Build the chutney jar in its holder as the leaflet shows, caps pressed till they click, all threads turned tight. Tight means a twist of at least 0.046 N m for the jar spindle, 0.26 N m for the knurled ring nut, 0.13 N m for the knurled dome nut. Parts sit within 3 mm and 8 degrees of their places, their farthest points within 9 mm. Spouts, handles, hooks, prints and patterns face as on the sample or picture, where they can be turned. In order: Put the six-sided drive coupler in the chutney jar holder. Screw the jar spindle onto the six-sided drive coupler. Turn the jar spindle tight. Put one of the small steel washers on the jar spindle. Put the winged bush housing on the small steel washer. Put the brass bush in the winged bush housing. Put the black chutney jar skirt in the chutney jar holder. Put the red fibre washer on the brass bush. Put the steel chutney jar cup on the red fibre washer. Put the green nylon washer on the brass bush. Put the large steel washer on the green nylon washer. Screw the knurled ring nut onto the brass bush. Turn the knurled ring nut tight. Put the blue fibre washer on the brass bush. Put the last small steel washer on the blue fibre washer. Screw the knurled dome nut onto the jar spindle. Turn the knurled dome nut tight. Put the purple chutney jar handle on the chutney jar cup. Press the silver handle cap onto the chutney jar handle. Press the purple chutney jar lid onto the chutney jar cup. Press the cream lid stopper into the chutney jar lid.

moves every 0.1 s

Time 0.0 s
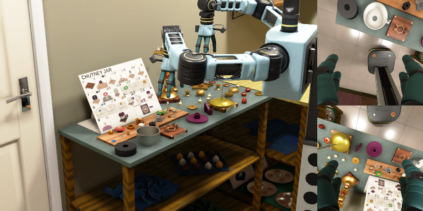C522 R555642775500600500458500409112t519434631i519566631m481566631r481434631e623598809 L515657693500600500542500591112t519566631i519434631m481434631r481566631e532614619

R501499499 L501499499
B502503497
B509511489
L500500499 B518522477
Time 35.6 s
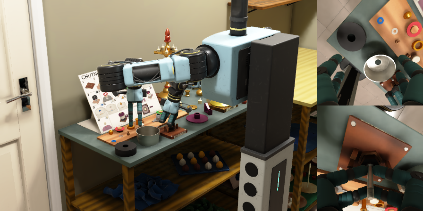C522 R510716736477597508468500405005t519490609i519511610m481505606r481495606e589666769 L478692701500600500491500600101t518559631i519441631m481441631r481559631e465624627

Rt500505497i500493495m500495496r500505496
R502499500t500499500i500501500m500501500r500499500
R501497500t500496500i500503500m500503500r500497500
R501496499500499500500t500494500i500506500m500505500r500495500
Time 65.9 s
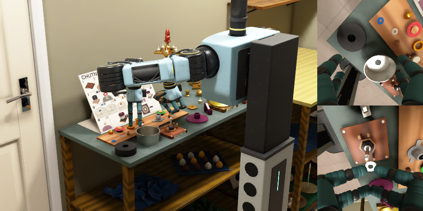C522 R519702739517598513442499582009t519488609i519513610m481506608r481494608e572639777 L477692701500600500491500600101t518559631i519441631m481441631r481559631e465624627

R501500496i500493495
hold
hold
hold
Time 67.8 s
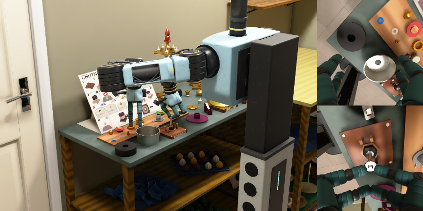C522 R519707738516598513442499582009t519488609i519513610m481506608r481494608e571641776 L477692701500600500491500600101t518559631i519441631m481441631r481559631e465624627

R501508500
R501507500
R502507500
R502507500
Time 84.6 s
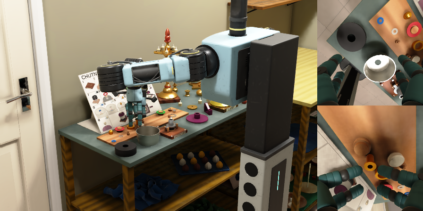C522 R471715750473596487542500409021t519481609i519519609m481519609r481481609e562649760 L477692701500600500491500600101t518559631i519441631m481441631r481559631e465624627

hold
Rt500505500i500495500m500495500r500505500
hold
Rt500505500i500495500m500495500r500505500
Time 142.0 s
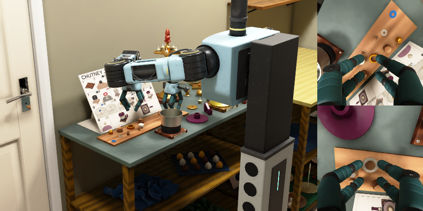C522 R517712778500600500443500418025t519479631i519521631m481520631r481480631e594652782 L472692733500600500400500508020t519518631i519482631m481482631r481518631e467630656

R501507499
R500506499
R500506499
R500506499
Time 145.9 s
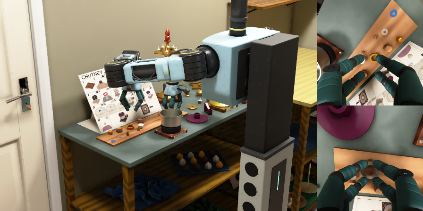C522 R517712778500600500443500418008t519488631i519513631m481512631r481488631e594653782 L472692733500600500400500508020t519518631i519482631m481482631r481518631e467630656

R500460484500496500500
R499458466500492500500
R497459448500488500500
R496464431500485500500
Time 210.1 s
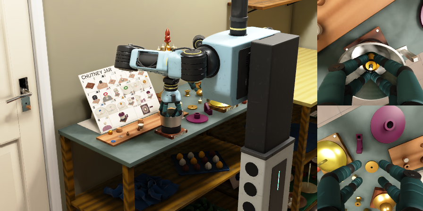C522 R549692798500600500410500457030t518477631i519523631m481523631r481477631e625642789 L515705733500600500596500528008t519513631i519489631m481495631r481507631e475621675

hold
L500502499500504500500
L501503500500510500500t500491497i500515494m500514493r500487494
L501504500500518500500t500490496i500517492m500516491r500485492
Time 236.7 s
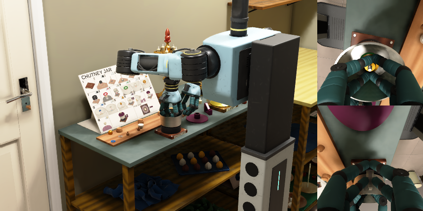C522 R531705750470590468573500432000t518493631i519506630m481510631r481490631e621651786 L515706735499600500415499553000t520510630i519498626m481494629r481506629e475625675

L499496498t499502500i500492503m500497500r500504500
L500496497t499506501i500487504m500491501r500510502
L500496497t499506501i500487504m500490502
L500497498
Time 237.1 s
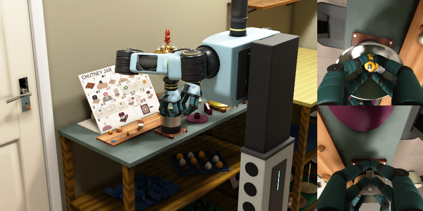C522 R531705750470590468573500432000t518493631i519506630m481510631r481490631e621651786 L515705734500600500415500553010t519514631i519488630m481487630r481513630e474625674

Lt500497501i500501501m500502501r500498501
Lt500493498i500511496m500511496r500489496
Lt500496500i500504500m500505500r500496500
Lt500492497i500512495m500512495r500488495
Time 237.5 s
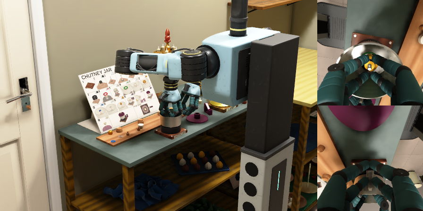C522 R531705750470590468573500432000t518493631i519506630m481510631r481490631e621651786 L515705734500600500415500553002t519510630i519492629m481491630r481508629e474625674

Lt500485493i500521488m500522488r500479488
Lt500502501i500497502m500497502r500504502
Li500494503m500495502
L501502499i500494503m500495502
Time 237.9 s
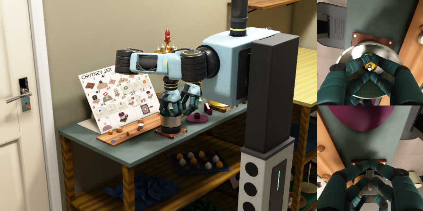C522 R531705750470590468573500432000t518493631i519506630m481510631r481490631e621651786 L515705734500600500415500553000t519509630i519493630m481492630r481508630e474625674

L501504499
L501506499
L500508499
L500510499
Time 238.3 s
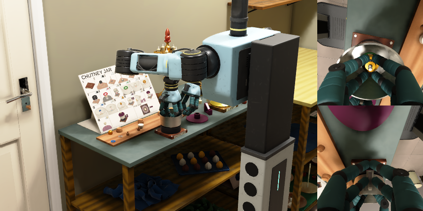C522 R531705750470590468573500432000t518493631i519506630m481510631r481490631e621651786 L515705734500600500415500553004t519511631i519492630m481489631r481511631e475625674

L499511499i500497502
Li500496503
Li500495504
Lt499498500i500494504
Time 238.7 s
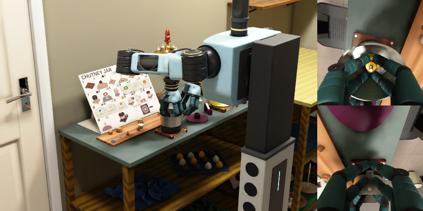C522 R531705750470590468573500432000t518493631i519506630m481510631r481490631e621651786 L515706734500600500415500552004t519512631i519492628m481489631r481511631e475625675

Li500493505
Li500492505
Li500492506
L499509499t499498499i500491506
L499506499
L499504499t499497499i500490506
L498501499i500489506
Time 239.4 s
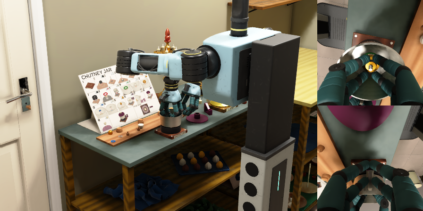C522 R531705750470590468573500432000t518493631i519506630m481510631r481490631e621651786 L515705734500600499415500552004t518512631i519492630m481489631r481511631e475625675

L499500499t499501499i500484506m500496500r500504500
Lt500503499i500483505
L500501498i500483504
L500501497i500483503
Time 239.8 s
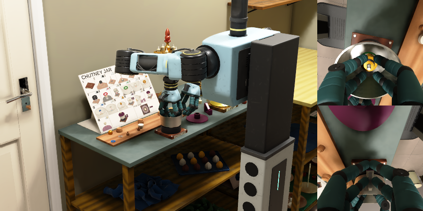C522 R531705750470590468573500432000t518493631i519506630m481510631r481490631e621651786 L515705735500600500415500553010t518514630i519488632m481486631r481513631e474625674

Li500483503
Lt500501501i500492501
Li500505498
L500501499i500508497
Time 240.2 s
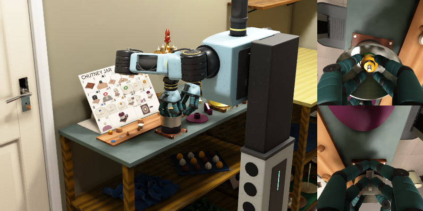C522 R531705750470590468573500432000t518493631i519506630m481510631r481490631e621651786 L515705734500600500415500553020t518515631i519479633m481485631r481514631e474625674

L500502499i500508497
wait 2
Li500501500
hold
Lr500501500
Lt500496500i500504500m500504500r500497500
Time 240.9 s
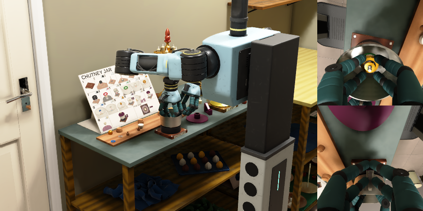C522 R531705750470590468573500432000t518493631i519506630m481510631r481490631e621651786 L515706734500600500415499553014t518515631i519485631m481485631r481514631e474625674

Lt500490496i500514494m500514494r500486494
L500501498t500482491i500526486m500526486r500474486
Lt500482491i500526485m500526485r500473485
Lt500490495i500517492m500517492r500483492
Lt500490496
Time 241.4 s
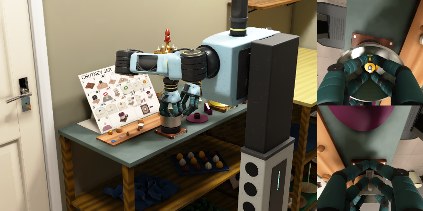C522 R531705750470590468573500432000t518493631i519506630m481510631r481490631e621651786 L515706734500600500415500553003t519509630i519490630m481490630r481509630e474625674

Lt500489495i500518491m500518491r500482491
L500503498
L500505498t500490496i500517492m500517492r500483492
L500507498
L500508498
L500509498
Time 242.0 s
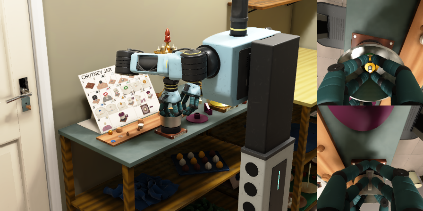C522 R531705750470590468573500432000t518493631i519506630m481510631r481490631e621651786 L515706734500600501415499553003t519509630i519490630m481491630r481509630e474625674

Lt500491496i500515493m500515493r500484493
Lr500485493
hold
Li500514494m500513494r500485493
Lt499493497i500513494
L499509499499503500500
L499509499499508500500e502500503
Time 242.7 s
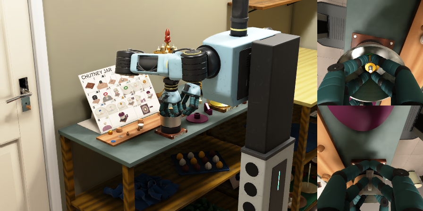C522 R531705750470590468573500432000t518493631i519506630m481510631r481490631e621651786 L515706734500600501415500553001t520508629i519491629m481491630r481510630e474626674

L500509499500515500500
R499500500 L500509499500520501500
L499509498500523501500
R498499500 L499509498500523500500t498493497i500515493m500513494r500485493
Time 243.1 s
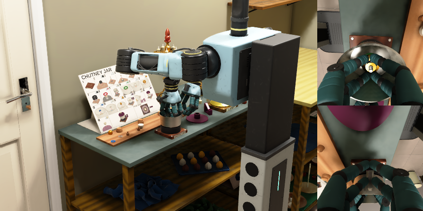C522 R531705750470590468573500432000t518493631i519506630m481510631r481490631e621651786 L515706734500600501426499567000t521507628i519490629m481494628r481509630e475624675

L498509498500518500500
L498508498500512500500t497495498i500515494m500510495r500486494
Lt496496499i500514494m500508496r500488494
Lt496497499i500513495m500507497r500489495
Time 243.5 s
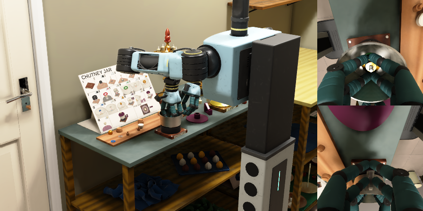C522 R531705750470590468573500432000t518493631i519506630m481511631r481491630e621651786 L515706734499600500437500578000t522505628i519490630m481496628r481508629e475624675

R499500500 Lt496498499i500512495m500506497r500490495
Lt496499500i500511496m500505498r500491496
L498508498501502500500i500510496m500503498r500492497
L498508498501506500500r500493497
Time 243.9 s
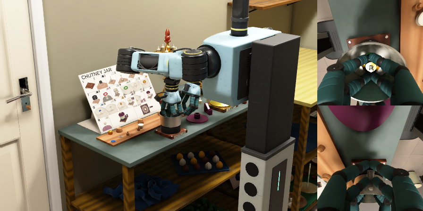C522 R531705750470590468574500432000t518493631i519506630m481511631r481492630e621651786 L515706734499600500437500578000t522505628i519490630m481496628r481508629e475624675

R498500500 L498509498501512500500t496500500i500509497m500503499
L498509498500518500500
R497500501 L498509498500522500500m500502499
R496500501 L497510499501524500500t496501501i500509497r500493497
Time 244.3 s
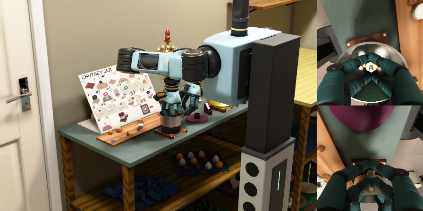C522 R531705751470590468574500432000t518493631i519506630m481512631r481492630e621651786 L515707734499600499449500586000t523503627i519489630m481497627r481509629e475624676

R496500502 L497510499501525499500
L497510499501524499500t496503502i500508498m500499501r500493498
R496500502 L497510499501521499500t495505502i500507498m500497501r500494498
L497510499501516500500t495507503i500505499m500495502r500496498
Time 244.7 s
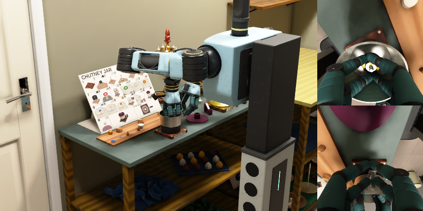C522 R531705751470590468574500433000t518493631i519506630m481514632r481494629e621651786 L515707734499600499470500595000t523501627i519489630m481499627r481510630e475624676

Li500503500m500493503r500497499
Lt495509504i500502500m500492503r500498499
Li500501500m500491503r500499499
Lt495508504i500503501m500493504r500498500
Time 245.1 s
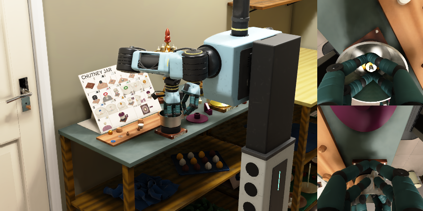C522 R531705751470590468574500433000t518493631i519506630m481514632r481494629e621651786 L515707734499600500476500597000t523501627i519489630m481499627r481510631e475624676

Li500502501m500492504
R496501499t500501499i500498499m500493497r500499500 Lr500499500
R498501498t500495500i500504500m500498498r500494501 L497510500501502499500
R500501496t500489501i500512501m500504499r500488502
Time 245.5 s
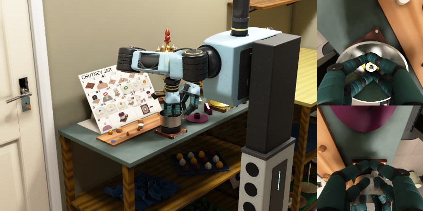C522 R531705751470590468574500433001t518490630i519508630m481515631r481491630e621651786 L515707734499600500477500597000t523502627i519489630m481499627r481511631e475623675

R502500494t500488501i500513501m500506500r500488502
R504500493m500506500r500491501 Lt497509504i500501501m500491504
R504500493m500506500 L497508500t497511504i500499501m500489504r500501500
R502500494500502500500m500502500 L497505500t497513504i500496501m500486504r500504500
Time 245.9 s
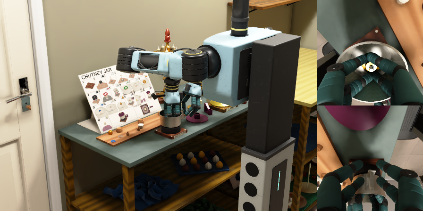C522 R532705749470590468573500432023t518480631i519519631m481521631r481481631e622650786 L515707734499600500478500597000t523502627i519489630m481499627r481511631e475623676

R499498494500506500500 L496502500t497514504i500495501m500485504r500505500
R497497494500508500500i500501500m500499500 L496499500t497516505m500482505r500506500
R497497494500508500500 L497498500t497516504i500494501m500482504r500507500
R498498495500506500500 L498496499t496508502m500486503r500507501
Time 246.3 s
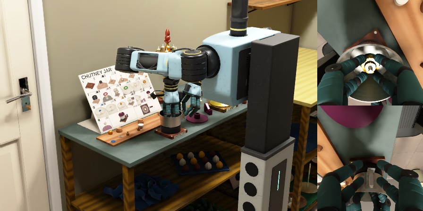C522 R531704748467590470568500427024t518480631i519520631m481520631r481480631e622651785 L515706734500600500478500598014t520515631i519485631m481486630r481514630e475623675

L499495499t498506501i500495501m500488502r500507501
L500494499t498505501
L501494499t499504500r500502500
L501495499t499502500i500501500r500499500
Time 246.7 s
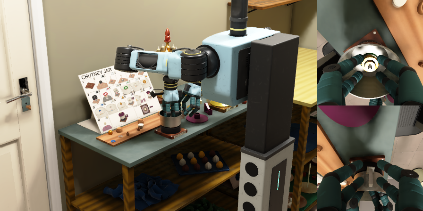C522 R531704747467590471567500425024t518480631i519520631m481520631r481480631e622651785 L514704734500600501478499598023t517520632i519481632m481477632r481519631e474622674

Lt501495498i500506498m500506498r500495498
Lt501488497i500514495m500517495r500487496
Lt501483494i500521490m500525490r500479491
Lt501485494i500521490m500524490r500479491
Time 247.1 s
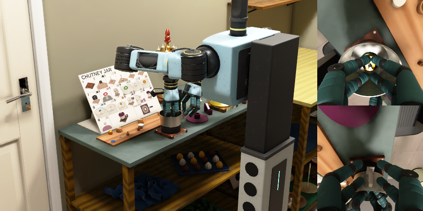C522 R531704747467590471567500425024t518480631i519520631m481520631r481480631e622651785 L514704734500600501478499598000t518508628i519495626m481493627r481505627e474622674

Lt500507503i500491504m500493503r500508504
Lt500509503i500488505
Lr500510504
L500500498t500507501i500490502m500491502r500510502
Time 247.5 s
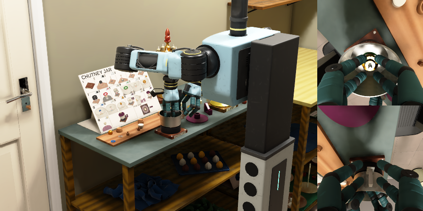C522 R531704747467590471567500425024t518480631i519520631m481520631r481480631e622651785 L514704734500600500478499598014t518516631i519486631m481485631r481514631e474622674

Lt500515501i500483501m500484501r500517501
Lt500514500r500515500
hold
Lt500507500i500492500m500492500
Lt500508500i500491500m500490500r500507500
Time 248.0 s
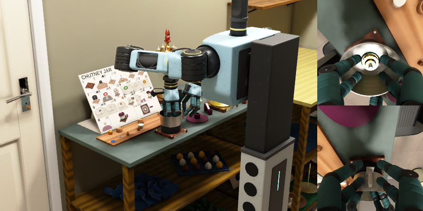C522 R531704747467590471567500425024t518480631i519520631m481520631r481480631e622651785 L515703734500600501478499598033t518525630i519477631m481477630r481525631e474622674

Li500489500m500489500r500508500
Lt501509500i500488500m500487500r500509500
Lt501510501i500487501m500487501r500510500
Li500487501m500486501r500511501
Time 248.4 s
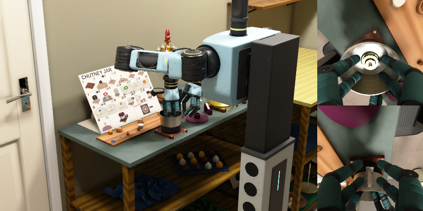C522 R531704747467590471567500425024t518480631i519520631m481520631r481480631e622651785 L515703734500600501479499598037t519527630i519474630m481475630r481526630e474622674

Lt501510501i500486501m500485501r500512501
Lt500511501m500484501r500512501
Li500485501m500483501r500513501
Lt500512501i500484501m500481501r500514501
Lt501513501i500483501r500515501
Lt501514501i500482501m500479501r500516501
Lt501514501i500481501m500478501r500517501
Lt500515501i500480501m500477501r500518501
Lt500515502i500480501m500477501
Li500479501m500476501r500518501
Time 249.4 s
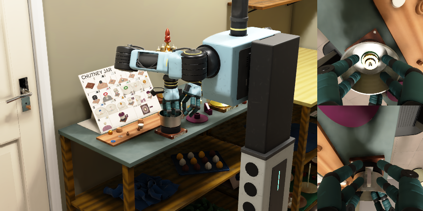C522 R531704747467590471567500425024t518480631i519520631m481520631r481480631e622651785 L515702734500600501478499598039t519528631i519473630m481474630r481527630e474621674

Lt501516502
Lt501516501i500478501m500475501r500519501
Li500478500m500475500r500520501
Lt501517500i500477500m500474500
Lr500521500
Li500476499m500473499
Lt501518499m500472499r500522500
Li500475499
Lt501519499m500471498r500523500
Li500474499r500524500
R499499500500498500500 L499505499499498500500t501520500m500470498
